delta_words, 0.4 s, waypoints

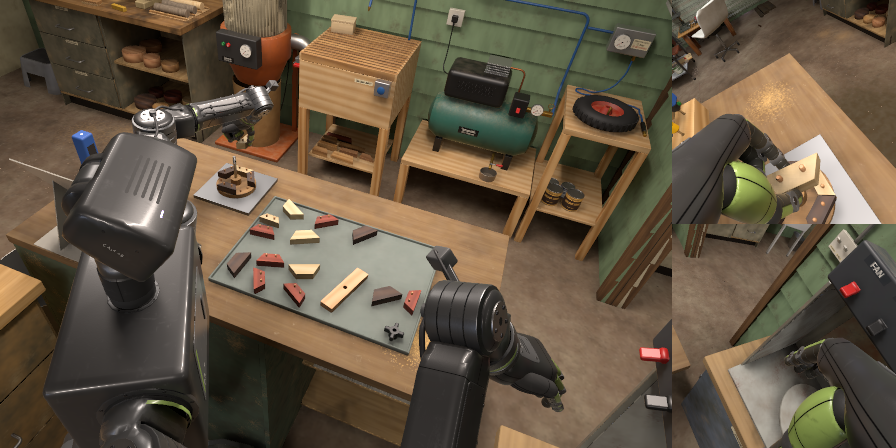R 251 561 313, 0 100 0, 98 0 19, 96, tips 15 -12 123, 21 106 124, 4 106 125, -13 107 122, -28 104 102. L -225 806 1242, 14 97 21, 90 -4 -42, 9, tips 15 -31 124, 15 -65 125, 7 -45 63, -10 -43 56, -22 -41 51. Base. Camera 991, 5 67 74, 100 -7 0

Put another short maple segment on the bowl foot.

R right 0 tipaway 0 L left 81 down 30 near 24 ccw 31 tipleft 1 close 9t501484495i503516495m500500500r500500500l500500500 B500500500
